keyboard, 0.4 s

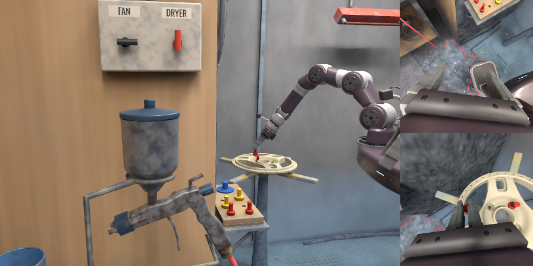R 293 370 1573, -59 80 13, 23 1 97, 14. L 462 202 729, -37 90 24, 53 0 85, 94. Base. Camera 473, 0 19 98, 100 0 0

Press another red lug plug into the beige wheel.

R> d18 f22 w66 e7 x14
